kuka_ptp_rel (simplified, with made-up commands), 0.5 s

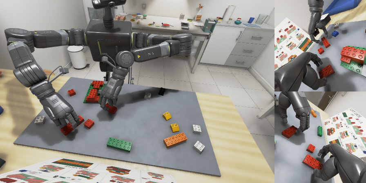R joints 119 30 -106 73 116 -50 -17, 650 -88 56, 0 0 -100, 58 82 0, 44, tips 15 17 124, 24 76 125, 6 76 125, -10 40 66, -21 39 60. L joints 123 37 -103 108 79 -56 46, 547 62 58, 0 0 -100, -85 52 0, 45, tips 15 -17 124, 23 -77 125, 6 -76 125, -10 -40 66, -21 -39 60. Torso joints 144. Base. Camera 965 172 525, -74 3 -68, -1 100 5

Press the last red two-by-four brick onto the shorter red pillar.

R: PTP_REL {A1 -0.83, A2 0.06, A3 0.00, A4 -0.12, A5 -0.23, A6 0.31, A7 -0.28}
R: GRIP(43.7)
L: PTP_REL {A1 -0.89, A2 -0.13, A3 -0.36, A4 0.37, A5 -1.43, A6 0.50, A7 0.94}
L: GRIP(44.5)
